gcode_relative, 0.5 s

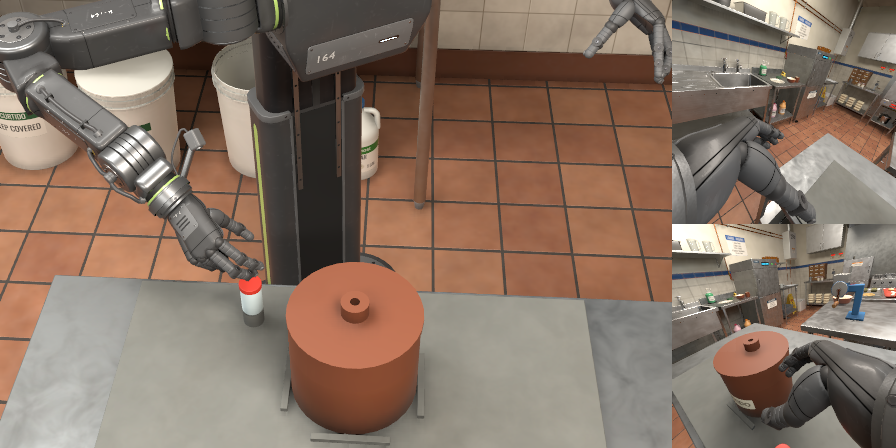R 438 -330 202, 18 70 -69, 97 -25 1, 50, tips 13 8 105, 20 70 106, 5 71 106, -8 34 56, -18 33 50. L 485 228 366, 45 -65 -61, -81 -59 3, 81, tips 13 10 103, 18 -89 104, 3 -89 105, -11 -90 102, -24 -88 86. Base. Camera 1298 -609 1140, -64 31 -70, 44 90 -1

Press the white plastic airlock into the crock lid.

T1 G91 G1 X-27.5 Y-18.1 Z-70.9 A-0.2 B0.4 C2.3 S49.9
T2 G91 G1 X0.4 Y0.0 Z-0.1
